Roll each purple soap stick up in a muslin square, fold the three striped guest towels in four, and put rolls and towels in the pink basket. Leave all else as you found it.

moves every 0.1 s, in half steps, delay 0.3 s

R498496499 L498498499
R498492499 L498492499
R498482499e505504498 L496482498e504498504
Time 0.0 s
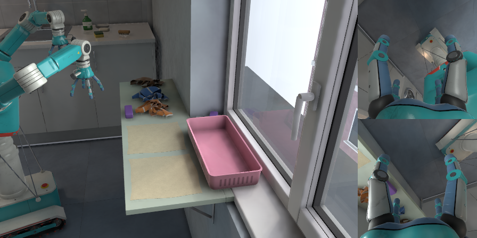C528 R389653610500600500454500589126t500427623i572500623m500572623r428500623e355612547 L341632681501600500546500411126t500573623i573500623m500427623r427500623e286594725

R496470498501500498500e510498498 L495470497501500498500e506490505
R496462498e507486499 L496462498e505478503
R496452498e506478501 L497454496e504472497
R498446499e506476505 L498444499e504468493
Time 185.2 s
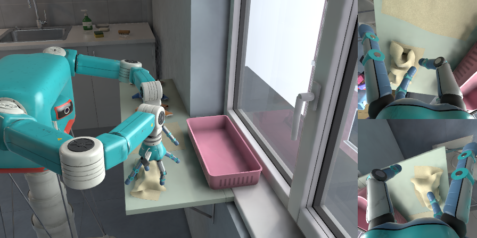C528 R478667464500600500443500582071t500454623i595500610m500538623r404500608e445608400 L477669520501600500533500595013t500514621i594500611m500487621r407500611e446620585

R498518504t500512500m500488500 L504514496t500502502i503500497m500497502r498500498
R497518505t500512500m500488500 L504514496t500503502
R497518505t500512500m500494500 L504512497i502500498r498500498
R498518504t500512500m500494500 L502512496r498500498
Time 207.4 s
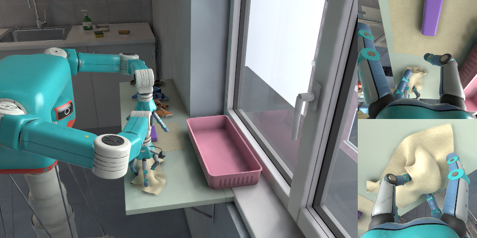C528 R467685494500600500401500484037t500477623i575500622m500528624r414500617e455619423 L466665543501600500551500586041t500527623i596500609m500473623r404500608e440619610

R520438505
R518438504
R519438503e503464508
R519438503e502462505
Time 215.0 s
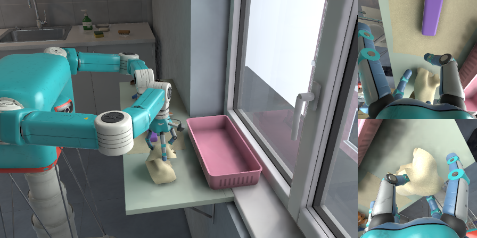C528 R481662497500600500401500484037t500477623i575500622m500528624r415500617e457607429 L467665543500600500551500586041t500527623i596500609m500473623r404500608e440619610

R461526494
R461526494
R461526494
R461526494
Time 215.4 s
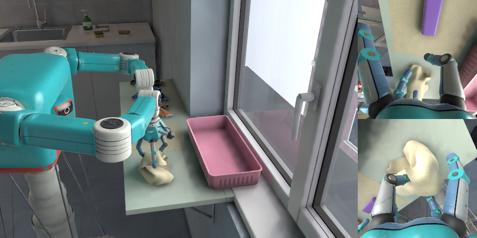C528 R473669496500600500401500484037t500477623i575500622m500527624r415500617e456609425 L467665544501600500551500586041t500527623i596500609m500473623r404500608e440619610

R461526494
R462526495
R468526497
R479526498
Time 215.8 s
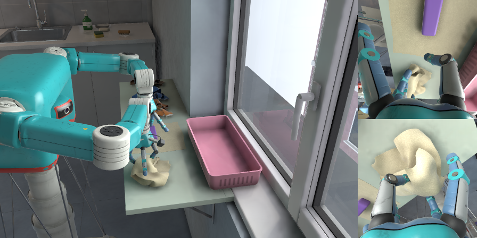C528 R464675495500600500401500484037t500477623i575500622m500527624r415500617e455613423 L467665544500600500551500586041t500527623i596500609m500473623r404500608e440619610

R489524499
R496522500
R500518500
R500512500
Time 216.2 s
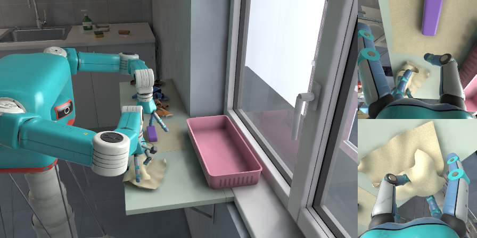C528 R460682494500600500401500484037t500477623i575500622m500527624r415500617e455617423 L466665543500600500551500586041t500527623i596500609m500473623r404500608e440619610

hold
R498500499
hold
hold
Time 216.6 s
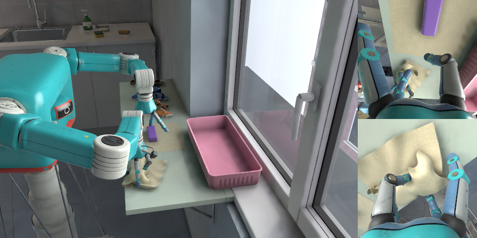C528 R460685494500600500401500484037t500477623i575500622m500527624r415500617e454619423 L467665543501600500551500586041t500527623i596500609m500473623r404500608e440619610

hold
hold
hold
hold
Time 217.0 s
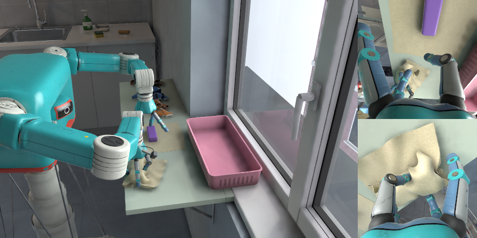C528 R460685494500600500401500484037t500477623i575500622m500527624r415500617e454619423 L466665544501600500551500586041t500527623i596500609m500473623r404500608e440619610

Rt500517492i501500500m500474488
Rt500507496i508500496m500485494r496500497
Rt500493500i515500491m500502499r493500495
Rt500486500m500510499r494500495
Rt500485500i511500493m500512500r495500496
Rt500490500i508500495
Rt500497500i506500496m500505500r496500497
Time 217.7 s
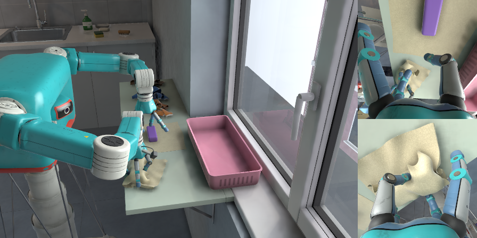C528 R460685494500600500401500484044t500471623i586500616m500528623r411500615e454619423 L467665544501600500551500586041t500527623i596500609m500473623r404500608e440619610

Ri505500496m500501500r497500497
Rr497500497
Rr496500496
Rr495500496
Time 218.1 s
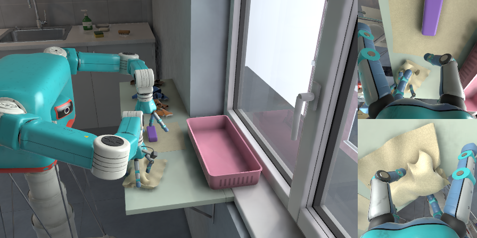C528 R460685494500600500401500484063t500462623i595500610m500538623r409500613e454619423 L467665544501600500551500586041t500527623i596500609m500473623r404500608e440619610

hold
hold
hold
R500484500
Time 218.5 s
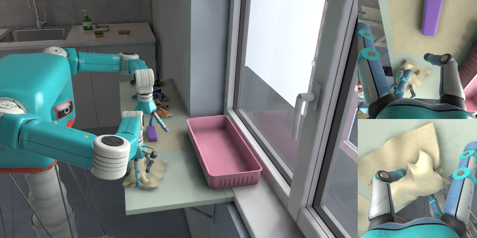C528 R460685494500600500401500484062t500462623i596500609m500538623r404500609e454619423 L467665544501600500551500586041t500527623i596500609m500473623r404500608e440619610

R500470500
R500458500
R502450501
R507448499
R513450496
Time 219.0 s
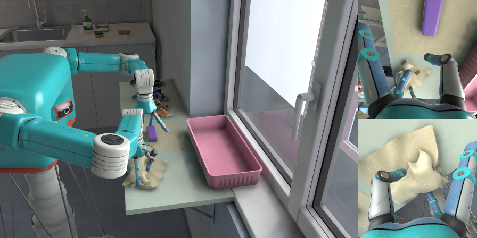C528 R460681494500600500401500484062t500462623i596500608m500538623r404500609e455616422 L467665544500600500551500586041t500527623i596500609m500473623r404500608e440619610

R520452492
R525454490
R527454491
R525456490
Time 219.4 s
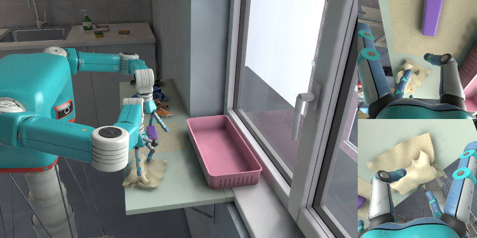C528 R462671494500600500401500484062t500462623i596500608m500538623r404500609e455610421 L467665544501600500551500586041t500527623i596500609m500473623r404500608e440619610

R520466492
R514476494
hold
R501494498
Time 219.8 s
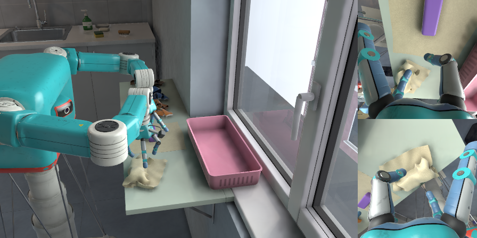C528 R468661491500600500401500484062t500462623i596500608m500538623r404500609e455606420 L467665544501600500551500586041t500527623i596500609m500473623r404500608e440619610

hold
hold
R500506500499500502500t500504500m500496500
R504514500498500504500t500512500m500488500e502502505
R506522501498500508500t500512500m500488500
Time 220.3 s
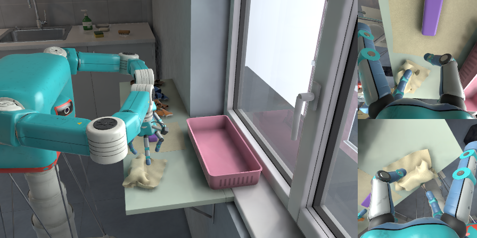C528 R470659491500600500401500484062t500462623i596500608m500538623r404500609e455605420 L466665544501600500551500586041t500527623i596500609m500473623r404500608e440619610

R509526500499500511500t500512500m500488500
R507530499499500511500t500512500m500488500
R507528499498500508500t500503499m500496499
R509528500498500508500t500508496i498500502m500488495r502500501
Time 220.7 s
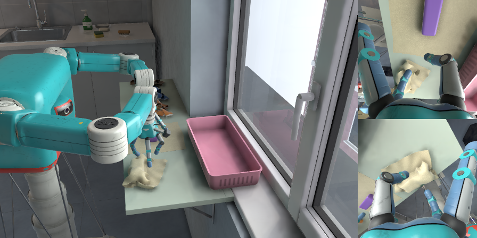C528 R471664491495600499401495484042t500473623i596500608m500528623r404500609e455607421 L466665544500600500551500586041t500527623i596500609m500473623r404500608e440619610

R509530500497500510500t500503500i500500499m500495500r500500499
R507530499499500511500t500506498i499500501m500492497r501500500
R507528499500500509500t500510496i497500502m500487494r503500503
R509528500498500508500t500499500i502500498m500500501r498500499
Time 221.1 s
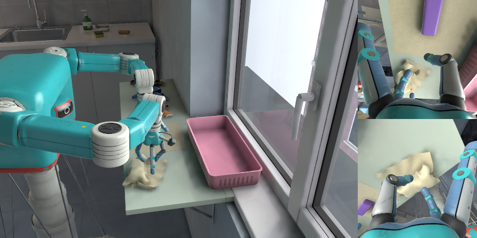C528 R473671491488599498402488484023t500482621i596500609m500518621r405500610e456612424 L466665544501600500551500586041t500527623i596500609m500473623r404500608e440619610

R509528500498500508500t500503499i501500499m500495498r501500501
R504524500499500506500t500494504i503500497m500508505r498500498
R501520498t500501500i500500501m500498499r500500499
R496518500t500495502i501500499m500506503r498500498
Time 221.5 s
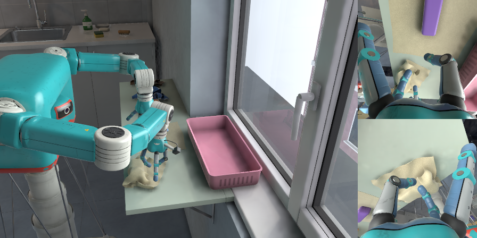C528 R475678491480598497403480484010t500487620i594500610m500510619r405500610e456616427 L466665543501600500551500586041t500527623i596500609m500473623r404500608e440619610

R496516500500500500500t500498501
R496516500
R496516498i503500498
R496514498
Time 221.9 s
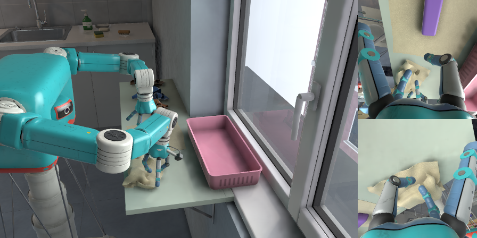C528 R475683490478598497404478484015t500485622i595500609m500513621r405500609e456619428 L466665544501600500551500586041t500527623i596500609m500473623r404500608e440619610

R496514500i503500497
R496512500i501500499
R496508500
hold
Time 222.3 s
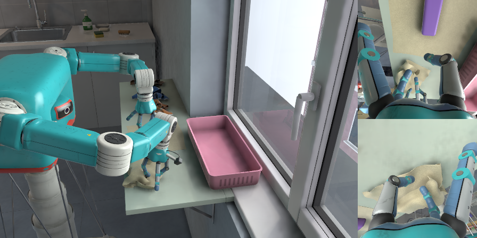C528 R475687490478598497404478484020t500483623i596500609m500516623r404500608e455621428 L466665544501600500551500586041t500527623i596500609m500473623r404500608e440619610

hold
R498498499499500506500
R498498499497500510500t500500501
R497500501499500511500t500499501
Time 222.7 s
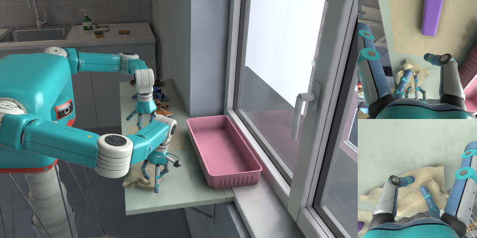C528 R474689490478598497404478484019t500484623i597500608m500517623r404500608e455622428 L466665544501600500551500586041t500527623i596500609m500473623r404500608e440619610

R498500499499500511500
R498500499
hold
Rt500497502
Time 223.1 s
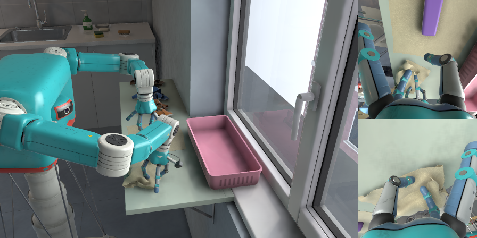C528 R474689490472596496406471484018t500485622i596500608m500517623r404500608e455623430 L466665544501600500551500586041t500527623i596500609m500473623r404500608e440619610

Rt500496502
Rt500491502m500505501
Rt500480501m500513500
R500500500499500497500t500468500m500521500
R503502499500500496500t500459498m500525500
R503504499500500496500t500461497m500520500
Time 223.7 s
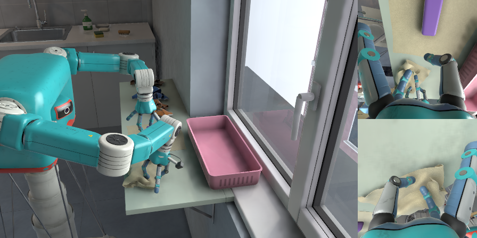C528 R474688490470595496406470484021t500484622i596500608m500518623r404500608e455623431 L466665544501600500551500586041t500527623i596500609m500473623r404500608e440619610

R504506497500500496500t500467498m500514500
R504508497500500496500t500474498m500509499
R504510497t500481500
R504510497500500500500t500492502m500501500
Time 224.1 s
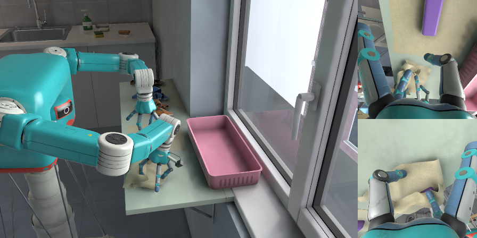C528 R475687491474596496405473484072t500455620i596500608m500541623r404500608e455622430 L466664544501600500551500586041t500527623i596500609m500473623r404500608e440619610

R504510497500500500500t500511504i498500502m500488499r502500502
R502510496498502499500t500522502i495500504m500477497r504500503e501498503
R499510497498502499500t500526499m500471493r505500504
R497508496t500504502i501500499m500507501r499500499
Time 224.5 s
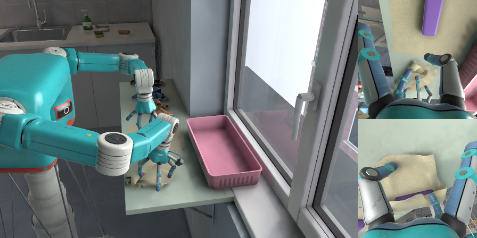C528 R476687491478597497404478483089t500444620i596500608m500547623r404500608e455621429 L466665544501600500551500586041t500527623i596500609m500473623r404500608e440619610

R499504497500500500500t500493502r497500498
R502500501t500486503
R504502500499500497500t500486502
R507504499500500496500t500487502
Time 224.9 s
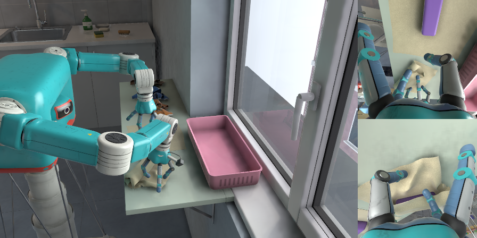C528 R477688491480598497403480484050t500466621i593500611m500529621r406500610e455621429 L466665544501600500551500586041t500527623i596500609m500473623r404500608e440619610

R507504499t500488501
R507504499501500498500t500489501
R507506499501500498500
R507504499499500497500t500492500
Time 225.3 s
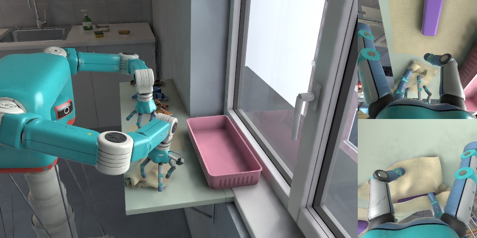C528 R478688491484599497403483484073t500457623i596500609m500544623r404500608e456620429 L466665544501600500551500586041t500527623i596500609m500473623r404500608e440619610

hold
R500504500t500495500
Rt500497500
Rt500499500
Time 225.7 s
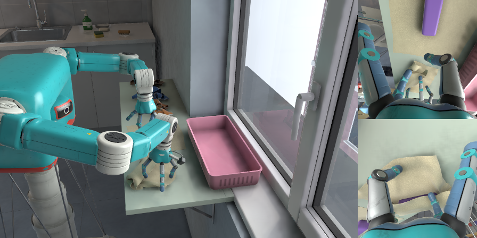C528 R480688491486599498402486483079t500451623i596500609m500544623r404500609e456620429 L466665544501600500551500586041t500527623i596500609m500473623r404500608e440619610

R500502500
R501494498500504500500t500500501
R503482499501508498500t500501500
R506466501502510496500t500503500
R508456502500514496500t500504500
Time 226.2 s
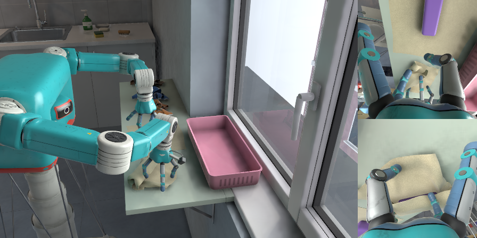C528 R480688491486599498402486484080t500451623i596500609m500544623r404500609e456620429 L466665544501600500551500586041t500527623i596500609m500473623r404500608e440619610

R508454502499516493500t500503500
R508456502501514494500
R506466501500510496500
R504476500500508496500
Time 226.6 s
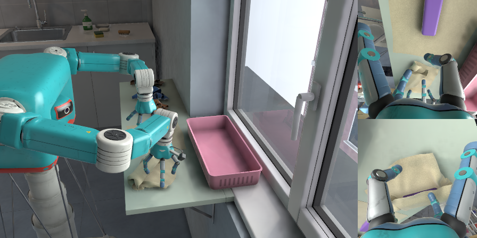C528 R482681491489599499401489493077t500454623i596500609m500544623r404500609e456616427 L466665543501600500551500586041t500527623i596500609m500473623r404500608e440619610

R502486501
R500492500
hold
hold
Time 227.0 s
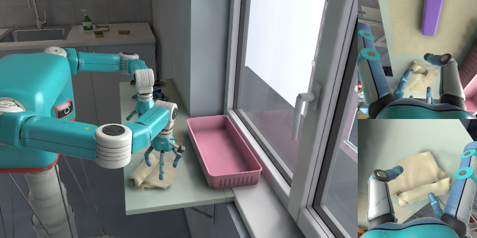C528 R484675492493600500400493501076t500455623i596500609m500544623r404500609e456613426 L467665544501600500551500586041t500527623i596500609m500473623r404500608e440619610

hold
Rt500496501i497500503m500505501r503500503
Rt500489502i490500508m500514502r511500508
Rt500480501i482500512m500521501r518500512
Rt500479499i479500512m500521500r520500512
Rt500484498m500517498r515500508
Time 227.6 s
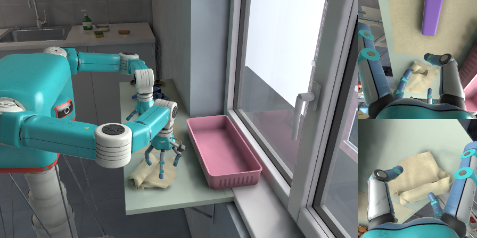C528 R484674492493600500400493501080t500453624i595500610m500546624r405500610e456613427 L467665544501600500551500586041t500527623i596500609m500473623r404500608e440619610

hold
Rt500496500
Rt500497500
Rt500504500i495500501m500496500r505500500
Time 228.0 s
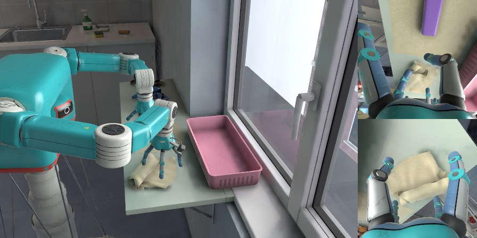C528 R484674492493600500400493501126t500430624i575500622m500570624r425500622e456613427 L467665544501600500551500586041t500527623i596500609m500473623r404500608e440619610

R500498500500502500500t500512499i487500500m500488500r512500500
R502500501500504500500r512500500
R504502502501506498500t500509499i489500499m500490499r511500499
R504502500499506497500t500507500i489500500m500490500r511500500
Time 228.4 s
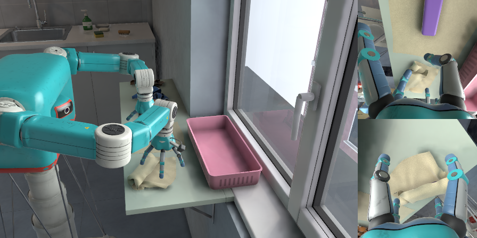C528 R484674492493600500400493501126t500430624i571500623m500570624r430500623e456613427 L467665544501600500551500586041t500527623i596500609m500473623r404500608e440619610

R504502500499506497500t500506500i488500500m500489500r511500500
R506502501501506498500t500505500i487500500m500488500r512500500
R506502501501506498500t500505500i488500500m500489500r512500500
R505502503499506497500t500507500i488500500m500489500r512500500
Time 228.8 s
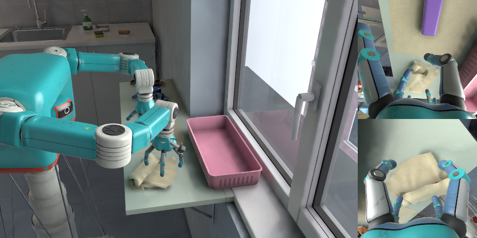C528 R485675492494600500400494504103t500441623i558500623m500558623r443500623e456613427 L467665543501600500551500586041t500527623i596500609m500473623r404500608e440619610

R504502502499508497500t500508500i488500500m500488500r512500500
R504502500t500509500i488500500m500488500r512500500
R506502501500506500500t500509500i489500500m500488500r512500500
R505502503499508497500t500510500i495500500m500495500r505500500
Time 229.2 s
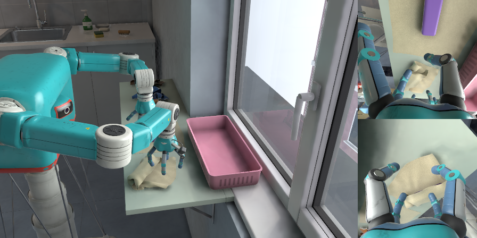C528 R487676492496600500401496510080t500449623i542500623m500543623r458500623e456614428 L467665544501600500551500586041t500527623i596500609m500473623r404500608e440619610

R504502502499508497500t500512500i495500500m500494500r505500500
R504502500501506498500t500512500
R506502501501506498500t500502500i494500499m500493499r507500499
R506502501499506497500t500507498i486500496m500486496r514500496
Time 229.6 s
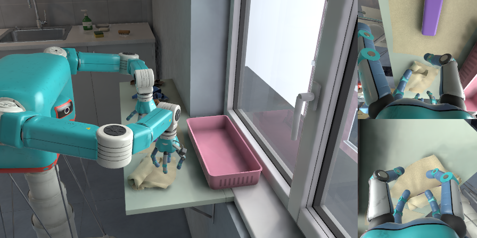C528 R488678493497600500401497515058t500461623i531500623m500532623r469500623e456615429 L467665544500600500551500586041t500527623i596500609m500473623r404500608e440619610

R504502500499506497500t500503499i498500499m500497499r503500499
R504502500501506498500t500510498i492500497m500491497r508500497
R506504501500506500500t500501501i507500502m500507502r493500502
R505502503498508499500t500499501
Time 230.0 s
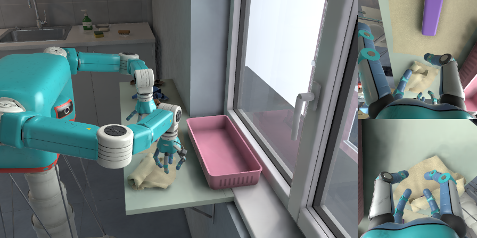C528 R490679493498600500402498520040t500469623i523500621m500523622r477500622e456615429 L467665544501600500551500586041t500527623i596500609m500473623r404500608e440619610

R504502502499508497500
R504502500501506498500
R504502500501504498500
hold
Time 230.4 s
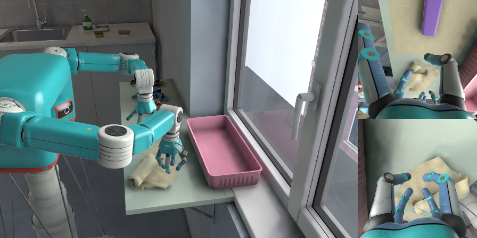C528 R491680493499600500403499525041t500472623i526500622m500526623r474500623e457616430 L467665544500600500551500586041t500527623i596500609m500473623r404500608e440619610

R500498500498502499500
hold
hold
R497504501
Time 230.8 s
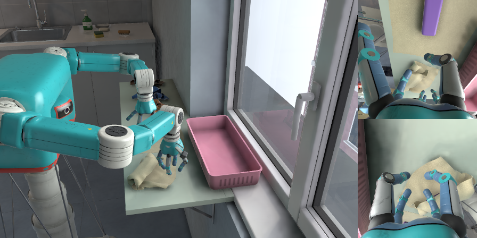C528 R492681493500600500404500528044t500471623i528500623m500529623r472500623e457616431 L467665544501600500551500586041t500527623i596500609m500473623r404500608e440619610

R496510503
R495518502e499504502
R495522502
R495522502
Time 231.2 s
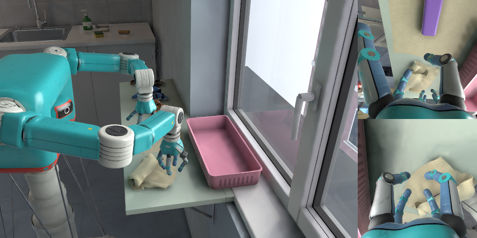C528 R492682493500600500404500528044t500471623i528500623m500529623r472500623e456617431 L466665544501600500551500586041t500527623i596500609m500473623r404500608e440619610

R496520500
R497514501
R497510501
R498506499
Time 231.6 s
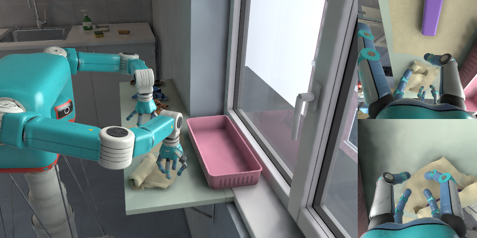C528 R491687494500600500404500528044t500471623i528500623m500529623r472500623e456619432 L467665544501600500551500586041t500527623i596500609m500473623r404500608e440619610

R498504499
hold
hold
Rt500504500i496500500m500496500r504500500
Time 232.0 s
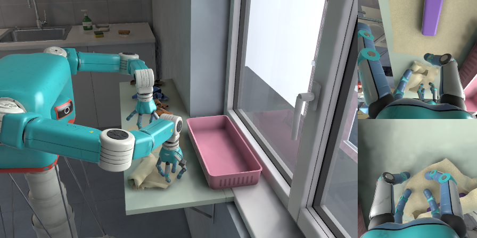C528 R491689494500600500404500528044t500471623i528500623m500529623r472500623e456620432 L466665544501600500551500586041t500527623i596500609m500473623r404500608e440619610

R498500499500500500500t500505500m500495500
Ri495500500m500495500r504500500
Rt500505500i495500500m500495500r504500500
Rt500505500i496500500m500495500r504500500
Ri495500500m500495500r504500500
Rt500505500i495500500m500495500r504500500
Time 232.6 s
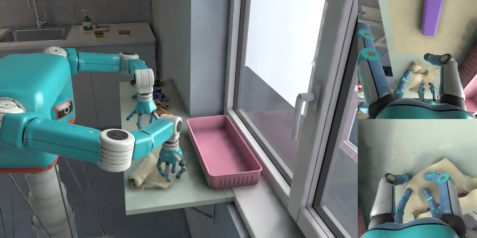C528 R491689494500600500404500528036t500476623i525500623m500525623r475500623e456620432 L466665544501600500551500586041t500527623i596500609m500473623r404500608e440619610

Rt500505500m500495500r504500500
Rt500505500i495500500m500495500r504500500
Rt500505500i495500500m500495500r504500500
Rt500505500m500494500r504500500
